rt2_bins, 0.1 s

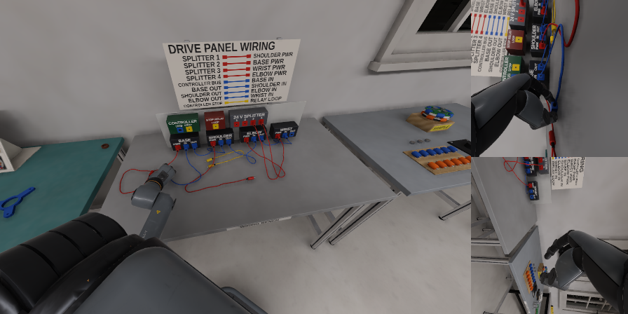R 522 -393 283, 66 -41 -63, 64 75 19, 17, tips 16 23 123, 26 69 125, 6 44 75, -13 40 67. L 367 574 17, 25 74 -63, -96 10 -26, 6, tips 16 -32 123, 25 -64 125, 6 -44 75, -13 -40 67. Base. Head 30 44. Camera 120 41 597, 62 36 -69, 50 -86 0

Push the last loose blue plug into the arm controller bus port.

0 128 128 128 128 128 128 211 128 128 128 128 128 128 128 128 128 128 128 128 128 128 128 128 128 128 255 128 127 128 128 130 128 128 128 128 128 128 128 128 128 128 128 128
